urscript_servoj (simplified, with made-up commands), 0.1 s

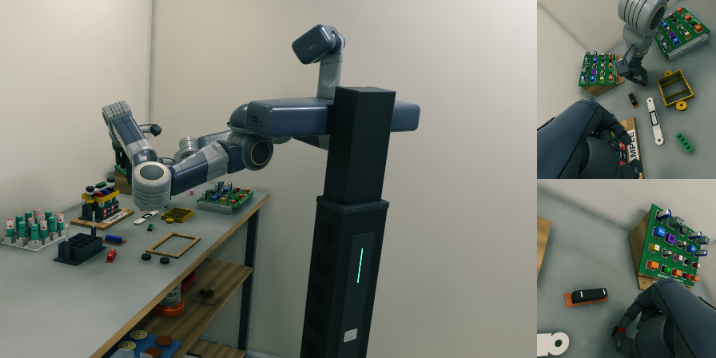R joints -31 88 -118 34 77 -55 69, 579 223 23, 0 -1 -100, 99 16 0, 0, tips 16 37 122, 17 57 123, 6 43 73, -10 40 65, -21 40 58. L joints 93 78 -67 96 101 -83 -33, 407 411 168, -1 0 -100, -82 58 0, 11, tips 15 -28 124, 15 -65 125, 6 -43 74, -10 -40 66, -21 -39 59. Torso joints 523. Base. Camera -1182 1041 650, 79 -56 -26, -56 -82 9
right: servoj([-0.5395, 1.5418, -2.0606, 0.5893, 1.3370, -0.9557, 1.2072])
right: rq_move(255)
right: set_thumb([0.016, 0.037, 0.122])
right: set_index([0.017, 0.057, 0.123])
right: set_middle([0.006, 0.043, 0.073])
right: set_ring([-0.010, 0.040, 0.065])
right: set_little([-0.021, 0.040, 0.058])
left: servoj([1.6193, 1.3624, -1.1721, 1.6784, 1.7593, -1.4498, -0.5811])
left: rq_move(227)
left: set_thumb([0.015, -0.028, 0.124])
left: set_index([0.015, -0.065, 0.125])
left: set_middle([0.006, -0.043, 0.074])
left: set_ring([-0.010, -0.040, 0.066])
left: set_little([-0.021, -0.039, 0.059])
set_torso([0.523])
set_base([0.000, 0.000, 0.0000])

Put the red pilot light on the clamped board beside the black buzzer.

right: servoj([-0.5395, 1.5400, -2.0608, 0.5883, 1.3364, -0.9548, 1.2075])
right: rq_move(236)
right: set_thumb([0.015, 0.032, 0.124])
right: set_index([0.015, 0.064, 0.125])
right: set_middle([0.006, 0.043, 0.074])
right: set_ring([-0.011, 0.040, 0.066])
right: set_little([-0.021, 0.040, 0.059])
left: rq_move(228)
left: set_thumb([0.016, -0.029, 0.124])
left: set_index([0.016, -0.065, 0.125])
set_base([0.000, 0.000, 0.0005])
